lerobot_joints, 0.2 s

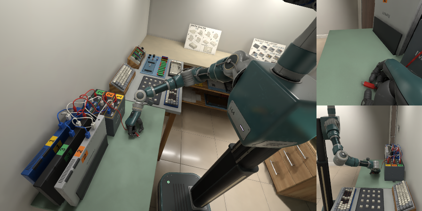R joints 17 49 -41 83 104 -55 -40, 423 -170 5, -37 39 -84, 70 71 2, 9, tips 17 30 106, 18 64 108, 6 43 75, -10 40 66, -21 39 60. Torso joints 793. Base. Camera 440 329 716, -14 -72 -68, -99 4 16
{"j1.pos": 17.2, "j2.pos": 49.3, "j3.pos": -40.8, "j4.pos": 82.7, "j5.pos": 104.0, "j6.pos": -55.1, "j7.pos": -39.8, "grip.pos": 9, "thumb_x.pos": 17.3, "thumb_y.pos": 29.9, "thumb_z.pos": 106.1, "index_x.pos": 17.9, "index_y.pos": 64.3, "index_z.pos": 108.0, "middle_x.pos": 6.3, "middle_y.pos": 43.4, "middle_z.pos": 74.5, "ring_x.pos": -9.8, "ring_y.pos": 40.4, "ring_z.pos": 66.1, "little_x.pos": -21.5, "little_y.pos": 39.1, "little_z.pos": 59.7, "t1.pos": 793.1, "forward.pos": 0.0, "left.pos": 0.0, "turn_left.pos": 0.0}

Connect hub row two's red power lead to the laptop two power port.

{"j1.pos": 16.9, "j2.pos": 48.6, "j3.pos": -40.7, "j4.pos": 81.6, "j5.pos": 103.9, "j6.pos": -54.7, "j7.pos": -40.7, "grip.pos": 10, "thumb_x.pos": 17.2, "thumb_y.pos": 29.7, "thumb_z.pos": 106.2, "index_x.pos": 17.6, "index_y.pos": 65.0, "index_z.pos": 107.7, "middle_x.pos": 6.3, "middle_y.pos": 43.3, "middle_z.pos": 75.1, "ring_x.pos": -10.1, "ring_y.pos": 40.4, "ring_z.pos": 66.7, "little_x.pos": -21.0, "little_y.pos": 38.4, "little_z.pos": 59.7, "t1.pos": 793.1, "forward.pos": 0.0, "left.pos": 0.0, "turn_left.pos": 0.0}
